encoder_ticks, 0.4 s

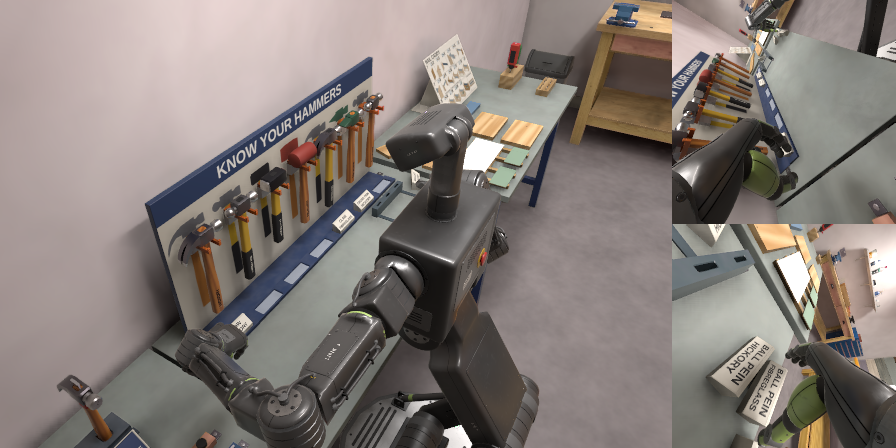R joints -15 26 45 102 -13 -99 39, 149 -638 54, -40 0 -92, -1 -100 0, 96, tips 15 -15 121, 21 109 122, 4 110 123, -12 110 120, -28 108 100. L joints 48 97 -62 113 128 -52 -99, 357 371 200, 34 0 -94, 0 100 0, 29, tips 15 -25 124, 24 -69 125, 6 -69 125, -9 -40 66, -21 -39 59. Torso joints 445. Base. Camera -265 850 1186, 43 -66 -62, -85 -53 -2
1877,2341,2556,3213,1899,919,2490,96,15,-15,121,21,109,122,4,110,123,-12,110,120,-28,108,100,2589,3157,1340,3328,3509,1452,923,29,15,-25,124,24,-69,125,6,-69,125,-9,-40,66,-21,-39,59,445,0,0,2048

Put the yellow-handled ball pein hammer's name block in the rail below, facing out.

1884,2321,2537,3161,1884,974,2516,96,15,-16,121,21,109,122,4,110,124,-12,110,120,-28,108,100,2590,3157,1341,3329,3509,1452,924,29,15,-24,124,24,-69,125,6,-70,125,-9,-40,66,-21,-39,59,445,0,0,2048
